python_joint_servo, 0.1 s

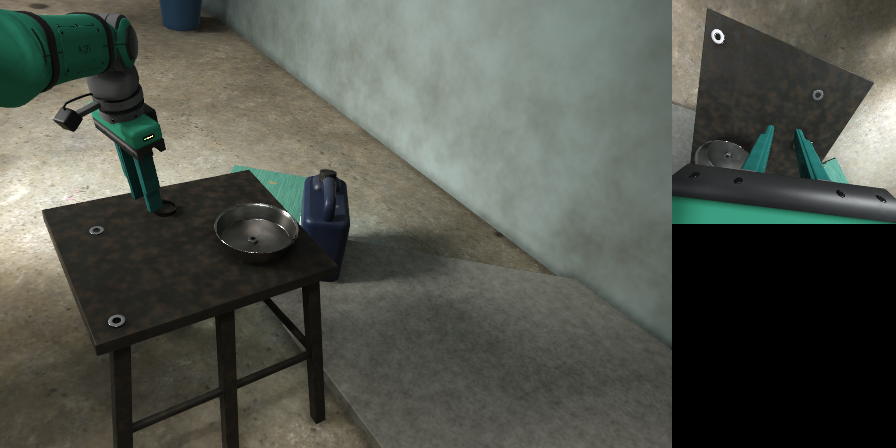R joints -119 -40 94 67 34 -68 45, 634 -210 511, 14 -10 -98, 53 85 0, 38. Camera -79 -600 1054, 81 7 -58, 19 -97 15
arm.servo_j([-2.076, -0.695, 1.643, 1.170, 0.592, -1.189, 0.790])
arm.gripper.move(0.038)

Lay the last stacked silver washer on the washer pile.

arm.servo_j([-2.132, -0.671, 1.642, 1.188, 0.616, -1.249, 0.844])
